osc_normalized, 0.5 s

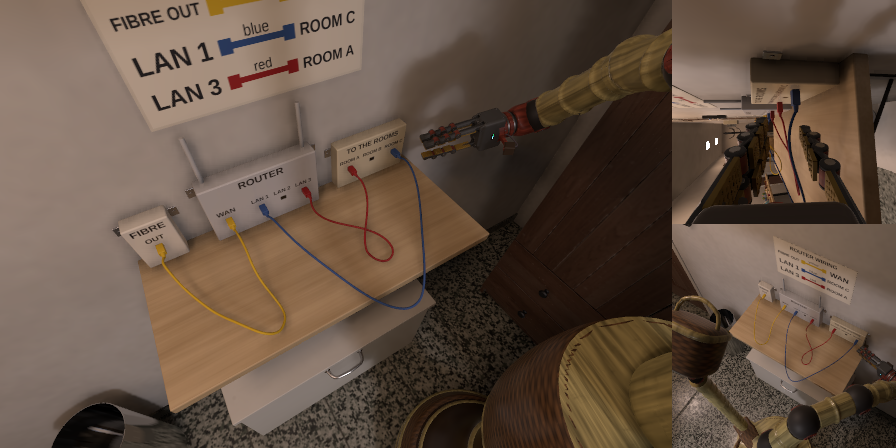R 680 123 94, -1 98 -21, 8 -21 -97, 38. Camera 56 468 624, 62 -9 -78, -17 -99 -1

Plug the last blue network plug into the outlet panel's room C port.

[-0.289, -0.357, 0.291, -0.504, -0.189, -0.006, -0.02]
